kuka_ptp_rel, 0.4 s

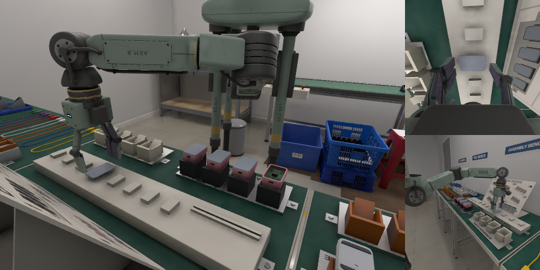R joints -16 109 89 89 71 91 32, 702 -272 44, 0 0 -100, 97 -26 0, 72. Torso joints 618. Base. Camera 1068 118 309, -87 -29 -39, -32 95 1

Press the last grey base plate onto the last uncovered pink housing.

PTP_REL {A1 -0.08, A2 -1.10, A3 1.06, A4 0.88, A5 1.08, A6 -1.29, A7 -0.43}
